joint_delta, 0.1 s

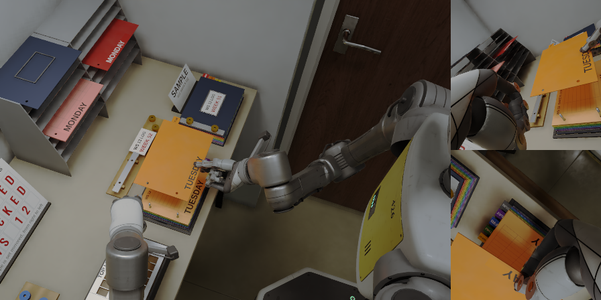R joints 11 16 -48 129 -18 -97 -133, 540 -128 123, 99 -1 -15, -15 -5 -99, 0, tips 18 45 133, 18 56 135, 7 49 68, -12 47 60. L joints 82 62 -109 106 -12 -1 98, 618 90 160, 13 -23 -96, -49 83 -27, 0, tips 25 -67 94, 24 -58 110, 6 -43 69, -11 -41 63. Torso joints 776. Base. Camera 346 483 1128, 12 -56 -82, -95 -31 8

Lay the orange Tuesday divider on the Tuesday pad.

R488486465479468512521500t505539477i509459472m500499500r500499500 Lt499501507i499508465m500500500r500500500 B500500500
